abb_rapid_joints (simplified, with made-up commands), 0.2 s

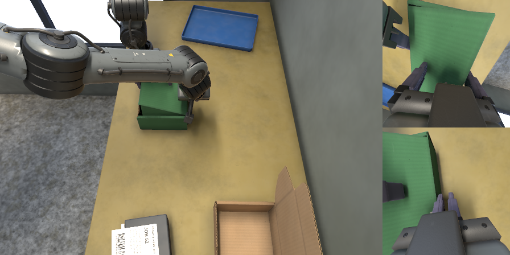R joints 71 10 -108 46 -44 22 40, 587 -41 66, -2 46 -89, 100 4 0, 14. L joints 83 3 -118 84 -61 -13 84, 458 -10 104, 16 1 -99, -99 -3 -16, 91. Torso joints 561. Base. Camera 591 -598 800, -1 51 -86, 100 2 0
T_ROB_R: MoveAbsJ [70.6,10.3,-108.4,45.5,-44.3,22.3,39.9], v10, fine, tool0;
T_ROB_R: g_MoveTo 13.5;
T_ROB_L: MoveAbsJ [82.6,2.5,-117.7,83.8,-60.7,-13.4,83.5], v10, fine, tool0;
T_ROB_L: g_MoveTo 91.4;
Set_torso [561.0];
Set_base [0.0,0.0,0.0];

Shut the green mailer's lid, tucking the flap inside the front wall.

T_ROB_R: MoveAbsJ [70.5,10.5,-108.3,46.0,-44.2,22.0,40.0], v10, fine, tool0;
T_ROB_R: g_MoveTo 13.8;
T_ROB_L: MoveAbsJ [81.2,2.8,-116.7,81.0,-61.3,-7.4,81.1], v60, fine, tool0;
T_ROB_L: g_MoveTo 90.2;
